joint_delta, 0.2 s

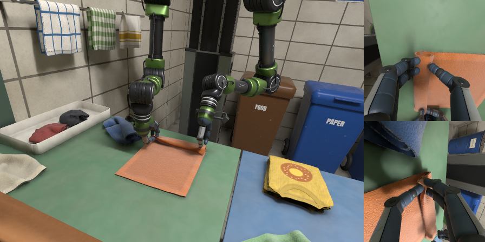R joints -21 -1 102 0 -102 -159, 337 -88 836, -65 0 -76, -76 0 65, 0, tips 0 -10 146, 12 7 148, -12 7 148. L joints -34 -30 130 -24 -65 -143, 313 117 856, 3 0 -100, 100 0 3, 16, tips 0 17 145, 12 -16 147, -12 -16 146. Torso joints 656. Base. Camera 1011 264 1273, -86 -29 -43, -36 93 8

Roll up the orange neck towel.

R500500500500500500501t500512495i500488495m500489495 L464473501449531558513t500507500i500493500m500492500 B500500500
